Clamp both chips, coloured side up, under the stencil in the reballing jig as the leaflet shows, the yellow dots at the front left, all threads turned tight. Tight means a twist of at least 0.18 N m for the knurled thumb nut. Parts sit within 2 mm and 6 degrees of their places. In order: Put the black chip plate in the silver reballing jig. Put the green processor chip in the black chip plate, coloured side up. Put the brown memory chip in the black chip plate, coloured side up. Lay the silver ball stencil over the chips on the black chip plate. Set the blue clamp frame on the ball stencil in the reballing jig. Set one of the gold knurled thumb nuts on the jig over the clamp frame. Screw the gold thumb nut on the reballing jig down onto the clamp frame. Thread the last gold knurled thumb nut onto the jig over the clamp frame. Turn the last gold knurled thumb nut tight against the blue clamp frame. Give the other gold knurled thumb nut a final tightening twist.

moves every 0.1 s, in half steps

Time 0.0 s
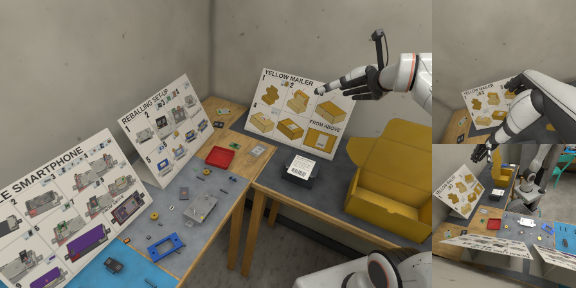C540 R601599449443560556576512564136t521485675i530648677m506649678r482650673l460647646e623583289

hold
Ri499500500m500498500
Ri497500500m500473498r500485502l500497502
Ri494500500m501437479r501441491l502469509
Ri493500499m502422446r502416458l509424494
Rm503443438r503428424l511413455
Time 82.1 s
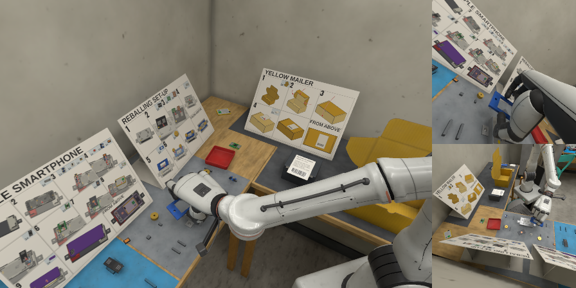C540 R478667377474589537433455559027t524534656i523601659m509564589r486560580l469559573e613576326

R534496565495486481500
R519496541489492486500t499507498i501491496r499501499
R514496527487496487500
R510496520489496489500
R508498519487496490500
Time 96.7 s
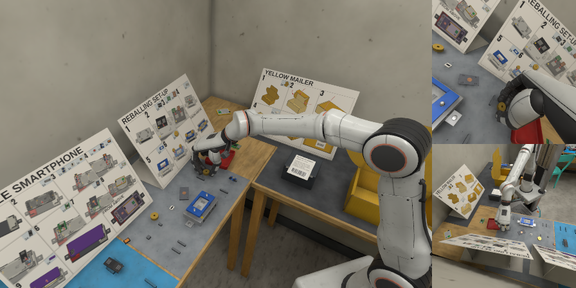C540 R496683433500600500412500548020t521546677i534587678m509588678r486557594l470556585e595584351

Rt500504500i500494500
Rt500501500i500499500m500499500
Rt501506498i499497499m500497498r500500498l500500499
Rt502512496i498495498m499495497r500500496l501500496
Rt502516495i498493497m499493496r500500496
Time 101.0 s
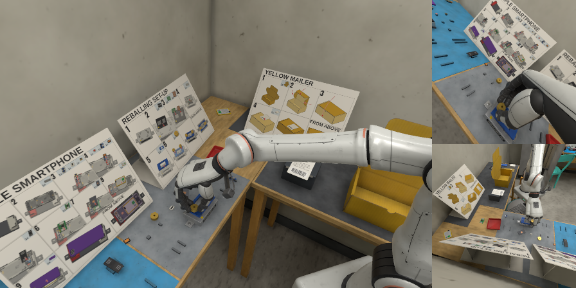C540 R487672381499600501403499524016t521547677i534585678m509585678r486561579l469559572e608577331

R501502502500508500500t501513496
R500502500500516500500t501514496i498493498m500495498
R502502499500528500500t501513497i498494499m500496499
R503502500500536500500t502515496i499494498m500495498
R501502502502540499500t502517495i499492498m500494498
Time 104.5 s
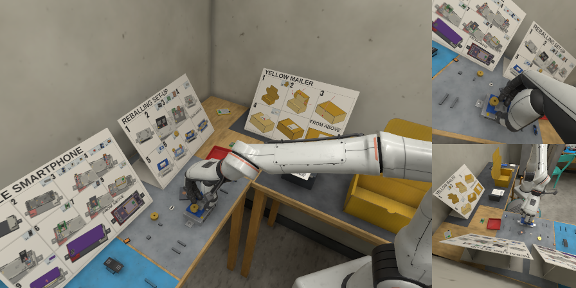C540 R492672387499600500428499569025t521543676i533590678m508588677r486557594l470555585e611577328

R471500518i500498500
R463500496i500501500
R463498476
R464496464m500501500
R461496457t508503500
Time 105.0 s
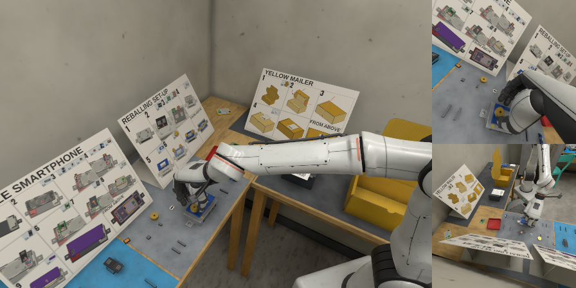C540 R483672383500600500428500569037t513532677i533590678m509590678r486557594l470555585e604578331

R473498455t512510500
R492498461t508512499
R519498470t501503500
R535496483t498500500
R542498505t497498500
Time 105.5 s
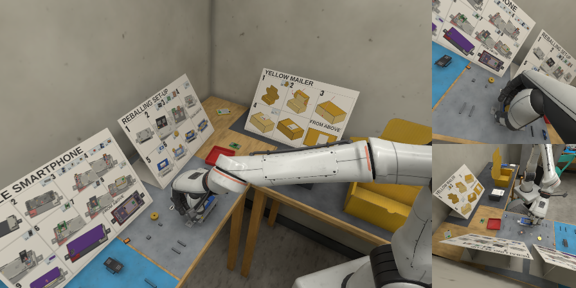C540 R484672375499600501428499569027t522543677i533590678m509594679r486557594l470555585e607577328

R541498523
R545502538m499494498
R545502541m499489496
R529502541m500490496
R511504540i498490498m500498499
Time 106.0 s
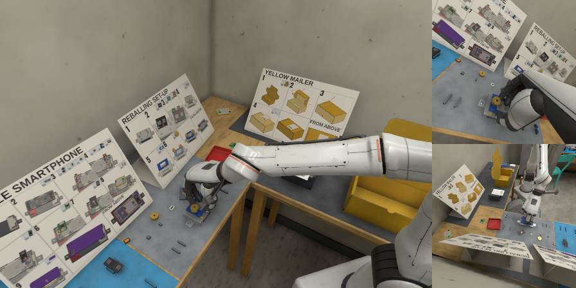C540 R492672385499600500428499569027t521542677i534593678m509588677r486557594l470555585e612576328

R488500530i499491498m500501501
R471498518i500498500
R462498497i500501500m500502501
R461498477
R464498464
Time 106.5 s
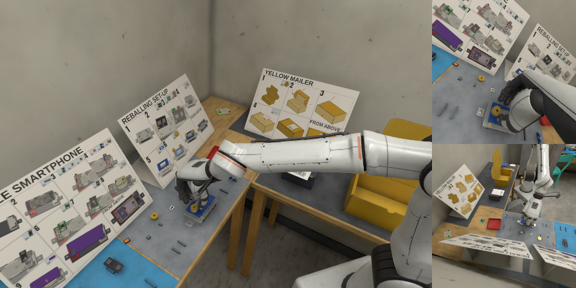C540 R485672385500600500428500569033t511537677i533590678m509591678r486557594l470555585e605578331

R463498456t508503500
R474498457t513510499
R493496462t509513498
R518498471t502503500
R535498483t498500500
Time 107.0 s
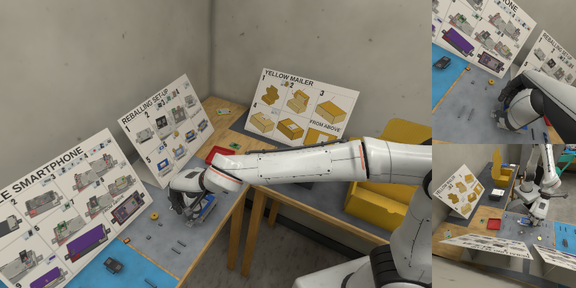C540 R482672375499600501428499569025t524544676i533590678m509591678r486557594l470555585e604578329

R541498503t497498501
R541498523
R544502537t499499500m499494498
R545502541m499489497
R532500541m500490497
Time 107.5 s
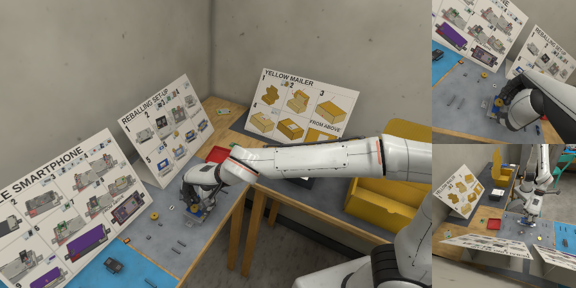C540 R492671383499600500428499569030t521542677i535598679m509590678r486557594l470555585e612576328

R514502540i498490498m500498499
R488500530i499492499m500501500
R470500516i500498500m500503501
R462500497i501501501
R461498477
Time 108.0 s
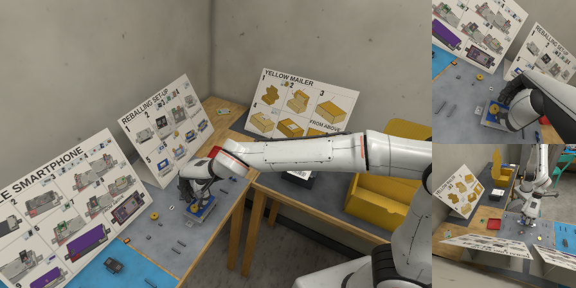C540 R486672387500600500428500569028t517541677i534590678m509591678r486557594l470555585e606577330

R463498463
R463498456t509504500
R473498455t513510500
R493496462t508512499
R519498472t501503500
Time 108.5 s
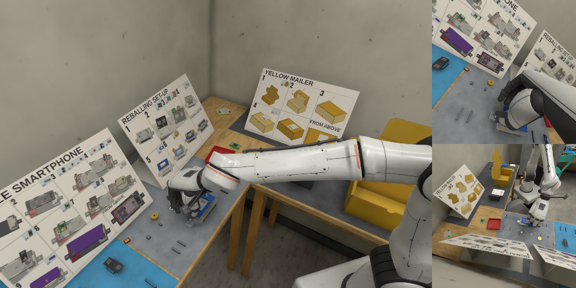C540 R480672377500600500428500569026t524543677i534590678m509591678r486557594l470555585e603578330

R535496483t498500500
R541498503t497498500
R541498523
R545502538m499494498
R545502541m499489497
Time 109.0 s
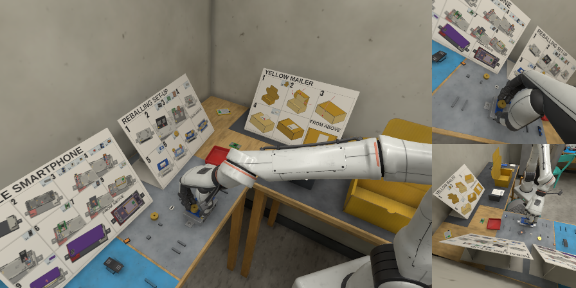C540 R490671380498600500428499569032t521543677i536597680m509594679r486557594l470555585e611577328

R529502541m499490497
R512504541i497490497m500497499
R488500530i497491497m500501500
R471498518i499498499
R462498497i500501501
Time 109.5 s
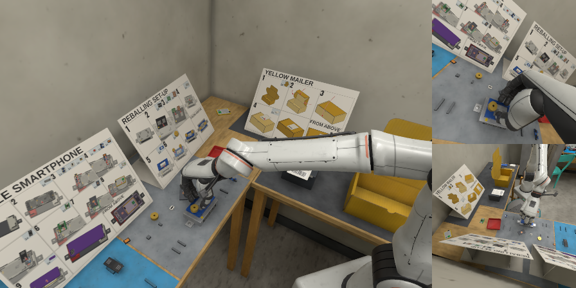C540 R488672388500600500428500569026t521543677i533589677m509590677r486557594l470555585e608577330

R461498477i501502501
R482498468
R505498468t509503500
R513498477t511506499
Rt508506499
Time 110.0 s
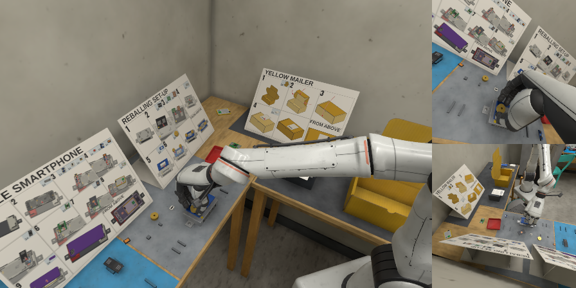C540 R486672381499600500428499569027t523542676i534590678m509590678r486557594l470555585e607577329

Rt501502500
Rt498500500
hold
Rt497499500
R496498498
R472498494t499500500
